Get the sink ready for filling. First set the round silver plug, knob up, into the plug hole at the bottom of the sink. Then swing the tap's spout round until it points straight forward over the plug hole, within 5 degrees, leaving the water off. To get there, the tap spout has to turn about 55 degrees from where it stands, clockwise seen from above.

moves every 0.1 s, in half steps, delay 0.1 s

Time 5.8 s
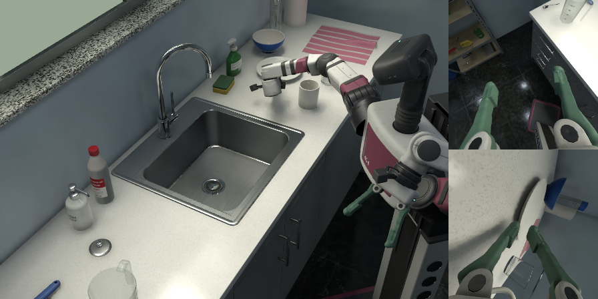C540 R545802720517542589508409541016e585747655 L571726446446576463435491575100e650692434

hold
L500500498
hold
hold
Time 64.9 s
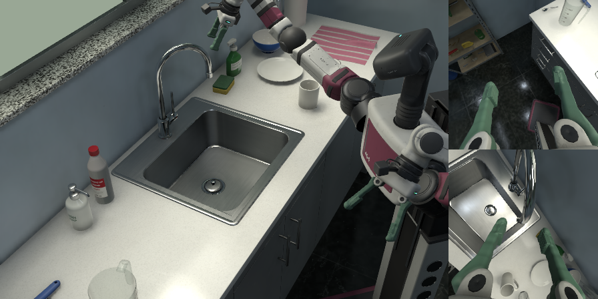C540 R483723661458591504485489598060e549708635 L571720446446576463435491576100e650686435

hold
R498500502
hold
R498504500
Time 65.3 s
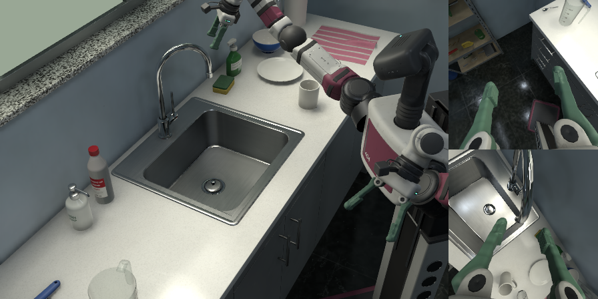C540 R483723661458591505486488598060e549708635 L571720446446576463435491575100e650686435

R490524502
R478544502
R470558503
R470562505
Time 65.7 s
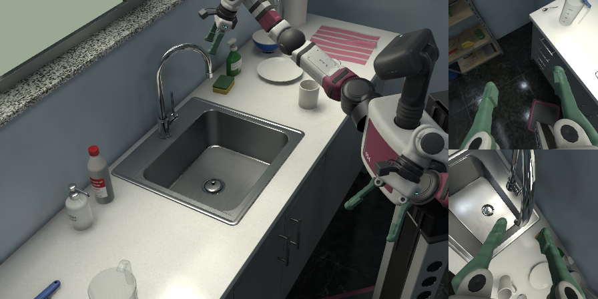C540 R480730661458591506486487598060e548711635 L571720446446576463435491575100e650686435

R476552504
R484536503
R492518501
hold
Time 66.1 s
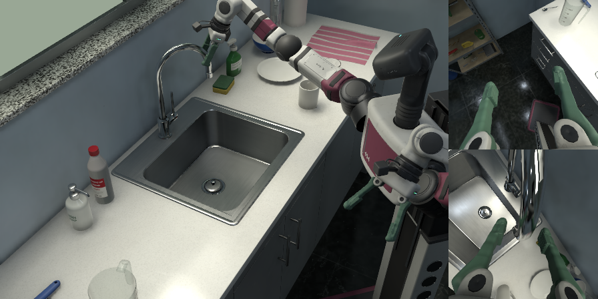C540 R475740662458591505486488598060e546717636 L571720446446576463435491575100e650686435

hold
hold
R500500500502500500460
hold
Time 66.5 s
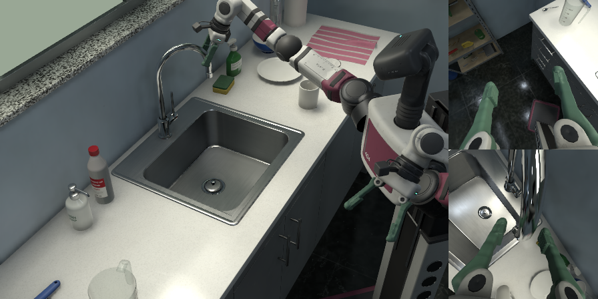C540 R475740662458591506486487598060e546717636 L571720446446576463435491575100e650686435

hold
hold
hold
hold
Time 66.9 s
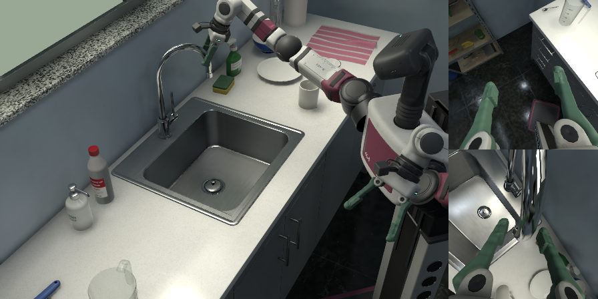C540 R475740662458591506486487598050e546717636 L571720446446576463435491575100e650686435

hold
hold
hold
hold
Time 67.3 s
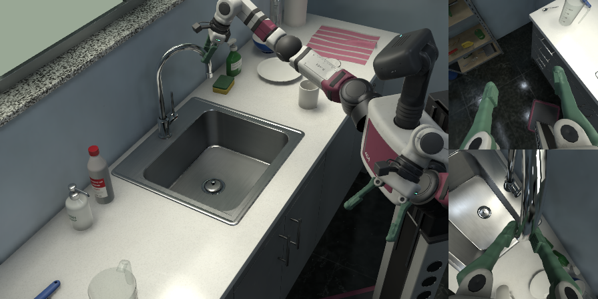C540 R475740662458591506486487598023e546717636 L571720446446576463435491575100e650686435

R502498498498500500500
R506498487496504503497
R509498470494510503500
R514498451492512503500
R515498439488514504500
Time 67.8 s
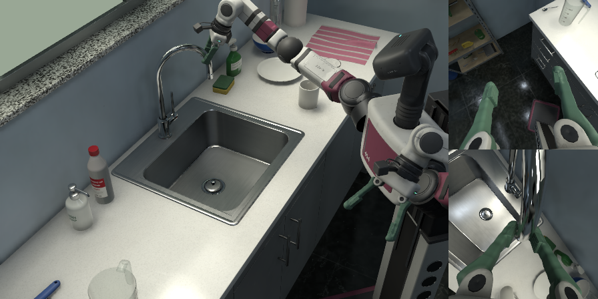C540 R476740658457590506492489599023e549722639 L571720447446576463435491576100e650686435

R512500433486514504500
R507500432486514504500
R502498435488514504500
R498498436488514504500
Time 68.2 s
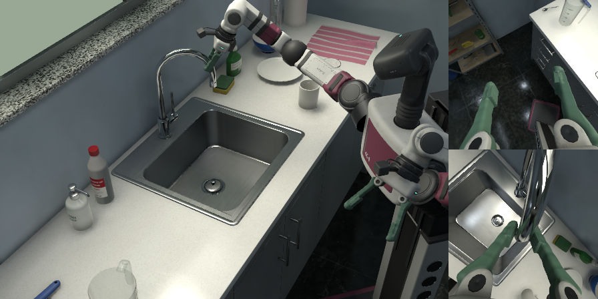C540 R478740646455589504502496600022e552726642 L571720446446576463435491575100e650686435

R494498436486514504500
R490498437486514504500
R484496438488514504500
R482496440488512504500
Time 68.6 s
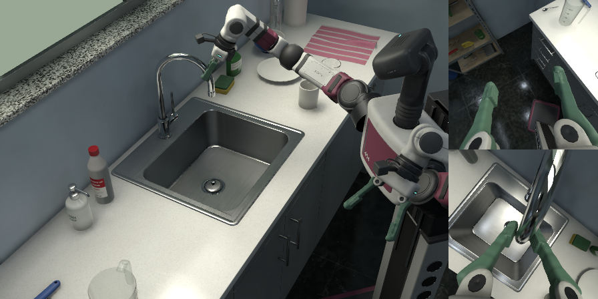C540 R476741630452588502515506599022e547729638 L571720447446576463435491575100e650686435

R482496448488510504500
R488496461492508501500
R495496479496504501500
hold
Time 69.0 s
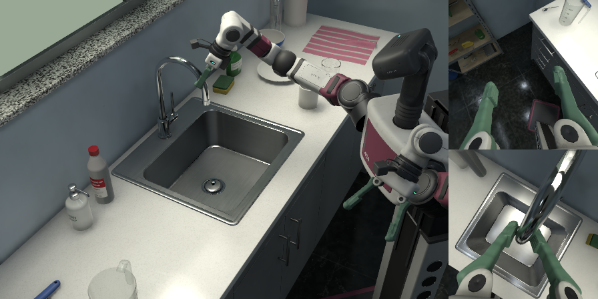C540 R472741621450587500523513596022e542731634 L570720447446576463435491575100e650686435

hold
hold
R508494497500498500540
R510494496500498500540
R512494496500500500540
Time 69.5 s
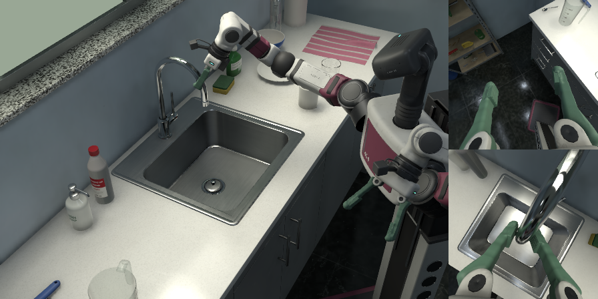C540 R471741620450587500523514596021e543731634 L570720447446576463435491575100e650686435

R517492495500500500540
R530486495500500500540
R541484491500498500540
R554478481502496502540
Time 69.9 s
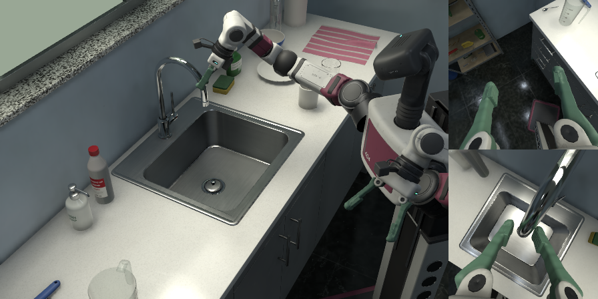C540 R475739619450586500523514596040e544731636 L571720446446576463435491575100e650686435

R564470467503492506540
R565466453506490509540
R562468443508488511533
R549472450508488509500
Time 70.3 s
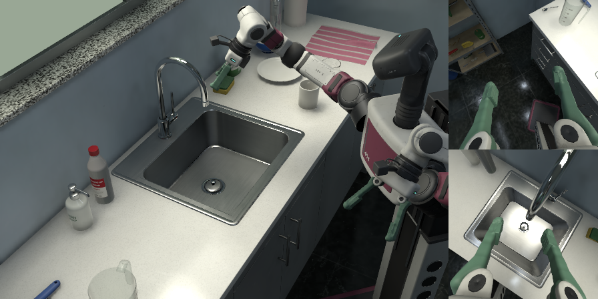C540 R490732611445583500516511598081e552725642 L571720447446576463435491575100e650686435

R533480464505490505500
R516490483
R504498497500498500500
hold
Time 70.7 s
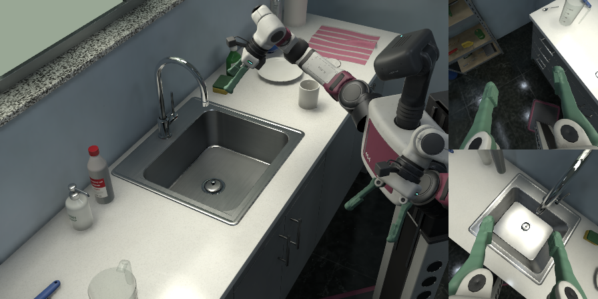C540 R497728604442581500510508599100e553723642 L571720446446576463435491575100e650686435

R500500500
hold
hold
hold
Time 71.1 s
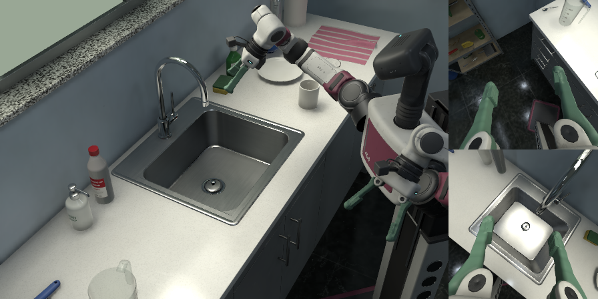C540 R497729604442581499510508599100e553723642 L571720446446576463435491575100e650686435

hold
hold
hold
hold
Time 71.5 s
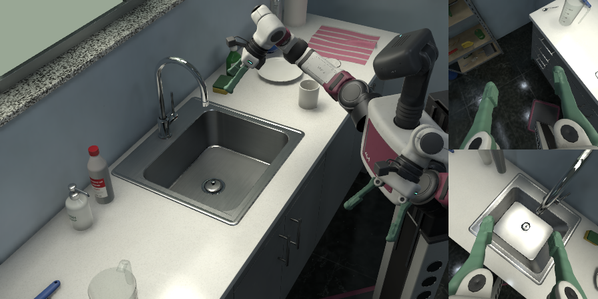C540 R497729604442581499510508599100e552723642 L571720446446576463435491575100e650686435

hold
hold
hold
hold
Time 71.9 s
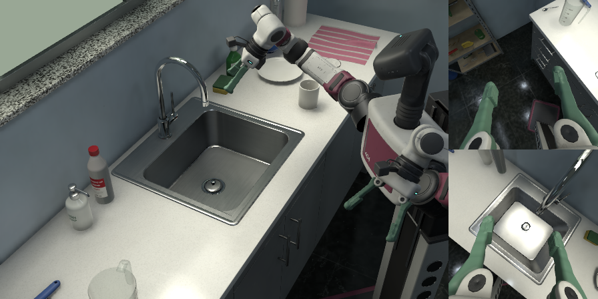C540 R497729604442581499510508599100e552723642 L571720446446576463435491575100e650686435

hold
hold
hold
hold
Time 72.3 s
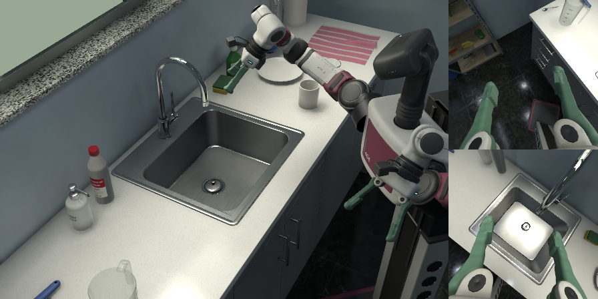C540 R497729604442581499510508599100e552723642 L571720446446576463435491575100e650686435

done
